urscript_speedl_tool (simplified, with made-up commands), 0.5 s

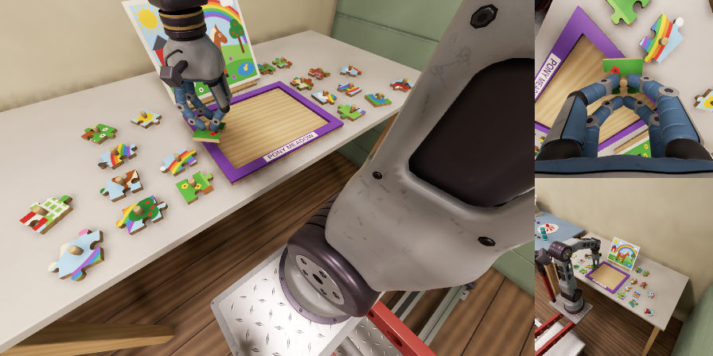R -120 249 350, 0 100 0, -99 0 13, 7, tips 18 -12 147, 18 11 147, -18 5 146, -18 -7 146. Base. Camera 328, 0 79 61, 100 0 0

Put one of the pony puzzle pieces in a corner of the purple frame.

speedl(in_tool([0.045, -0.085, 0.021, 0.00, 0.00, -1.27]), a=5)
rq_move(255)
set_thumb([0.000, 0.000, 0.000])
set_index([0.000, 0.000, 0.000])
set_middle([0.000, 0.000, 0.000])
set_ring([0.000, 0.000, 0.000])
set_base([0.000, 0.000, 0.000])
